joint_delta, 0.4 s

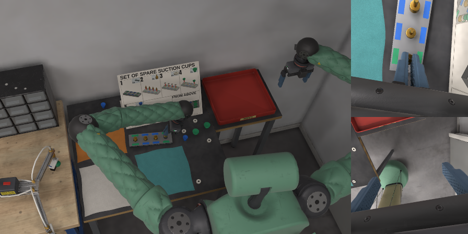R joints 132 74 -115 120 -73 98 -135, 600 -434 1269, 0 0 -100, 0 -100 0, 110. L joints 92 32 -112 111 76 -92 159, 691 119 919, 7 39 -92, 98 -21 -1, 6. Torso joints 737. Base. Camera -329 410 2602, 54 -18 -82, -26 -96 4

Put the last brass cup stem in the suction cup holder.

L497498497498497503503494 B500500500
